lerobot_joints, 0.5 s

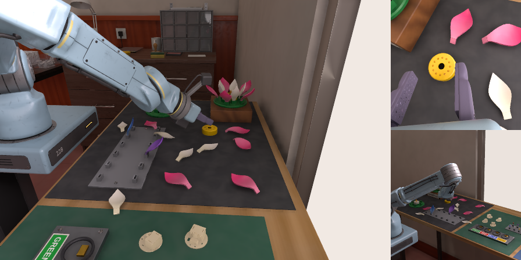R joints 57 62 62 124 16 -22 110, 598 -7 53, 69 44 -57, 54 -84 0, 51. Torso joints 428. Camera 609 -618 324, -6 90 -44, 100 7 0
{"j1.pos": 57.0, "j2.pos": 61.6, "j3.pos": 62.0, "j4.pos": 124.2, "j5.pos": 16.1, "j6.pos": -21.7, "j7.pos": 110.5, "grip.pos": 71, "t1.pos": 427.6}

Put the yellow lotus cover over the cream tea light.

{"j1.pos": 53.3, "j2.pos": 65.1, "j3.pos": 59.6, "j4.pos": 121.5, "j5.pos": 16.3, "j6.pos": -23.6, "j7.pos": 109.9, "grip.pos": 71, "t1.pos": 427.6}
